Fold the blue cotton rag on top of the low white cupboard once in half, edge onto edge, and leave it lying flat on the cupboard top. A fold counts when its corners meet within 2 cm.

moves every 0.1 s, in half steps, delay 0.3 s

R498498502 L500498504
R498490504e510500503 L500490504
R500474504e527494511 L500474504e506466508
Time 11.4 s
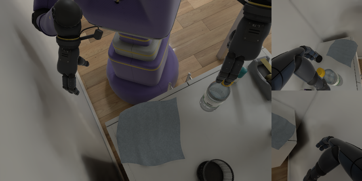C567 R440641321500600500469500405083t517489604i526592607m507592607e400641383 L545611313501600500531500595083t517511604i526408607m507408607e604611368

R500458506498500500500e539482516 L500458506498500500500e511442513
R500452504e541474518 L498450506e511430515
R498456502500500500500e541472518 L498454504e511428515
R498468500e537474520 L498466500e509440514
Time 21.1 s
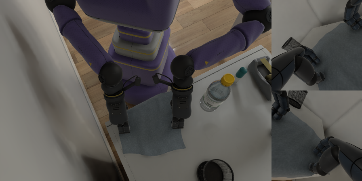C567 R473675293500600499508499400030t517517605i526563606m507563606e427614376 L518674296500600499493501600032t517484605i526437606m507437606e581628360

hold
Ri500503501m500503501
Rt500504500i500497501m500497501 Lt500494500i500504500m500503501
Lm500504500
Rt500504500i500496500m500496500 Li500505500m500505500
Rt500504500i500495500m500495500 Lt500495500i500505500m500505500
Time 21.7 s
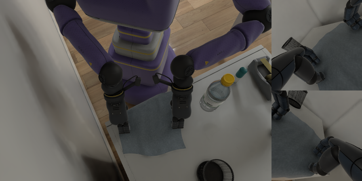C567 R473675293500600499508499400030t517517605i526562606m507562606e428613376 L518674296500600500493500600031t517483606i526437606m507437606e581628360

Lt500495499i500505500m500505500
Rt500503500i500496500m500496500 Lt500494499i500504500m500504500
Rt500503501i500496501m500496501 Li500504500m500504500
Rt500503500 Lt500496500i500504500m500504500
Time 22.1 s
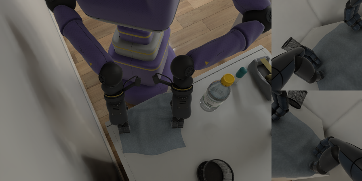C567 R473675293500600499508499400020t517522605i526557606m507557606e428613376 L518674296500600500493500600021t517479606i526442606m507442606e581628360

Rt500504500i500497501m500497501 Lt500497500
Rt500506499i500496500m500496500 Lt500496501i500504501m500504501
Rt500505500i500496500m500496500 Lt500496500
Rt500505500i500496500m500496500 Lt500495500i500504501m500504501
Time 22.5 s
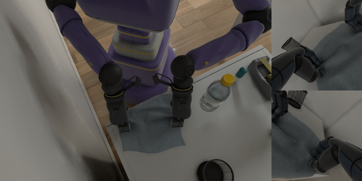C567 R474674293500600499508499400012t517525606i526553606m507553606e428613376 L518674296500600500493500600011t517474605i526448606m507448606e581628360

Rt500505500i500496501m500496501 Lt500493499i500505500m500505500
Rt500501500i500496501m500496501 Li500505500m500505500
Ri500496500m500496500 Lt500494500i500505500m500505500
Ri500495500m500495500 Li500505500m500505500
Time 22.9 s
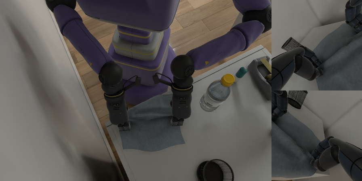C567 R474674293500600500508500400004t517528606i526547606m507547606e428613376 L518674296500600500493500600001t517470606i526453606m507453606e581628360

Rt501510497i500497498m500499499 Lt501492498i500504498m500502499
Rt502524491i500489493m500495497 Lt502477490i500514492m500509496
Rt505536482i500481487m500490494 Lt505464481i500522485m500514493
Rt505538479i500479485m500489494 Lt505461477i500525483m500515492
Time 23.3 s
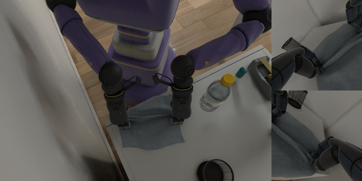C567 R474674293500600500508500400000t517527606i526542606m507542606e428613376 L518674296500600500493500600000t517469607i526456607m507456607e581628360

R496504502 L500504504
R496492500i500481486 L502492504
R496476500 L502478504
R496462500t505536479m500490494 L502464502
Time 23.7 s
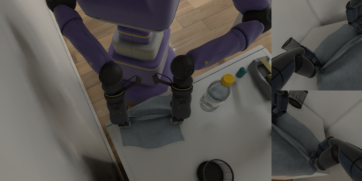C567 R474675294500600500508500400000t517531605i526540605m507540605e428613376 L518674296500600500493500600000t517468606i526457607m507457607e581628360

R494458504i500480486 L502456504
R492460502 L502460504
R494466502e488480491 L502468502
R494480502 L502480502
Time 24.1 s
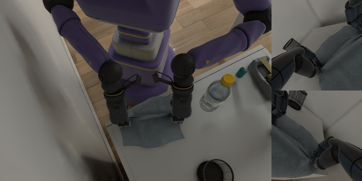C567 R474669294500600500508500400000t518533605i526540605m507541605e424612375 L518668296500600500493500600000t517468606i526457607m507457607e582626359

hold
Rm500489494 L502494502
hold
hold
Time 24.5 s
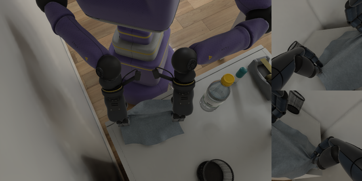C567 R474665294500600500508500400000t517533605i526540605m507540605e422609374 L518664296500600501493499600000t517468606i526457607m507457607e582625359

R494496502
hold
hold
hold
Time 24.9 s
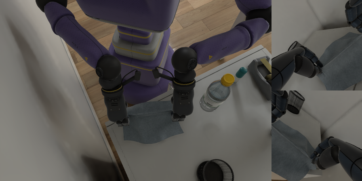C567 R474665294500600500508500400000t517533605i526540605m507540605e422609374 L518664296500600500493499600000t517468606i526457607m507457607e582625359

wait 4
R490480507498502500500 L497478512498500500500
R489460511496502500500 L491458524496500498500
R485442515494500500500e458478492 L486440535494500498500
R483432517492500500500e451464488 L484432541494500498500
R483428519492502500500e452462492 L480430545494502498500
R483434521494502500500e458470496 L478434549494502498500
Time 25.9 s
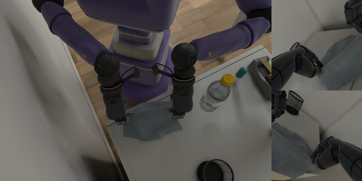C567 R473658295500600498508498400000t517533605i526540605m507540605e416607373 L516657300500600498493502600000t517468606i526457607m507457607e583624358

R481448523494500498500 L477448557494500500500
R477466527492500498500 L473468563494500500500
R475486527492502500500t505535479 L469488566494500498500
R477504527494502500500 L469506566494502498500e476522497
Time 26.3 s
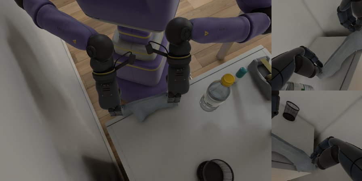C567 R470645299501600493507493401000t517533605i526540605m507540605e406601372 L512644311500600493493507600000t517468606i526457607m507457607e581623356

R479526523494502500500e475530513 L477526555494502498500i500525482
R483540515492502500500 L484542541494500498500
R488552505492502500500 L493554520494500500500
R492558496492502502500 L500560502494502500500
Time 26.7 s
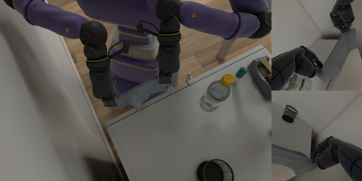C567 R466646305501599488507488401000t517533605i526540605m507540605e399604374 L505645323501599488494512599000t517468606i526457607m507457607e576627356

R495554488492502502500 L509556482494502498500
R497546482492502500500 L512550469494502498500
R499536480494502500500 L516538459494500498500
R501530478494500500500 L518530453494500498500
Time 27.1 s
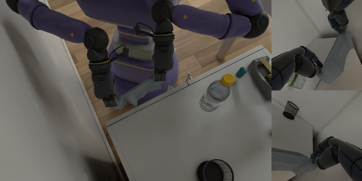C567 R466658304501599483506483402000t517533605i526540605m507540605e400612376 L505657323501598483494517598000t517468606i526457607m507457607e578631361

R503522476492500500500 L518526451494502500500e514484497
R505522478492502500500 L517524449494502500500
R503520478494502500500 L517520449
R503518478494500500500 L518518451496500498500
